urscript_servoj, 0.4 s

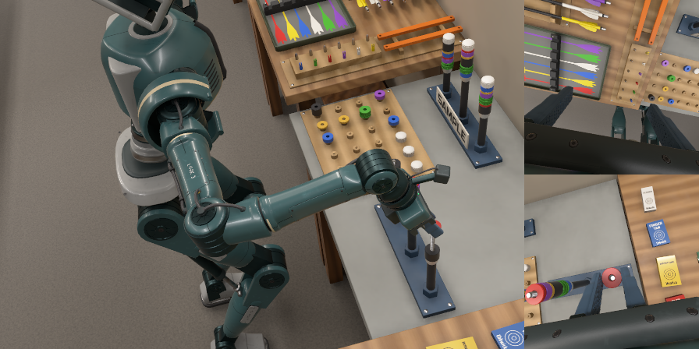R joints 92 90 -80 89 -89 73 -2, 462 -567 1023, 49 0 -87, 0 -100 0, 28. L joints 136 38 -123 69 -57 102 -156, 507 303 1176, 0 0 -100, 0 -100 0, 110. Torso joints 361. Base. Camera 139 -1327 2049, 3 70 -72, 97 -20 -16
servoj([1.6090, 1.5752, -1.3941, 1.5450, -1.5573, 1.2786, -0.0355]) # right
rq_move(191) # right
servoj([2.3782, 0.6618, -2.1449, 1.2048, -0.9952, 1.7731, -2.7212]) # left
rq_move(0) # left
set_torso([0.361])
set_base([0.000, 0.000, 0.0000])

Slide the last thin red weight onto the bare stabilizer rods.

servoj([1.5588, 1.5911, -1.4267, 1.5620, -1.5524, 1.1965, -0.0353]) # right
rq_move(218) # right
